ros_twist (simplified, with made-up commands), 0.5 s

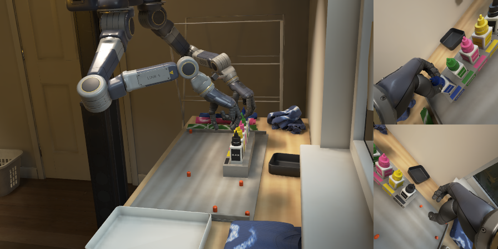R 464 -298 226, 0 0 -100, 97 26 0, 37, tips 15 21 124, 24 72 125, 6 73 125, -10 40 66, -21 39 59. L 490 84 151, -1 0 -100, -93 37 1, 21, tips 16 -29 124, 24 -64 125, 5 -67 125, -10 -40 62, -21 -39 56. Base. Camera 652 -1601 674, -22 92 -32, 97 22 -5

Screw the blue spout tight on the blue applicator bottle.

right_twist: {linear: {x: 0.000, y: 0.000, z: 0.000}, angular: {x: 0.00, y: 0.00, z: 0.00}}
right_gripper: {position: 0.037}
right_thumb: {thumb_x: 0.000, thumb_y: 0.000, thumb_z: 0.000}
right_index: {index_x: 0.000, index_y: 0.000, index_z: 0.000}
right_middle: {middle_x: 0.000, middle_y: 0.000, middle_z: 0.000}
right_ring: {ring_x: 0.000, ring_y: 0.000, ring_z: 0.000}
right_little: {little_x: 0.000, little_y: 0.000, little_z: 0.000}
left_twist: {linear: {x: 0.000, y: 0.002, z: -0.002}, angular: {x: 0.01, y: 0.01, z: -1.48}}
left_gripper: {position: 0.007}
left_thumb: {thumb_x: 0.000, thumb_y: 0.000, thumb_z: 0.000}
left_index: {index_x: -0.002, index_y: 0.003, index_z: -0.001}
left_middle: {middle_x: 0.000, middle_y: 0.003, middle_z: -0.002}
left_ring: {ring_x: 0.000, ring_y: -0.002, ring_z: -0.008}
left_little: {little_x: 0.001, little_y: -0.002, little_z: -0.004}
cmd_vel: {linear: {x: 0.000, y: 0.000}, angular: {z: 0.000}}
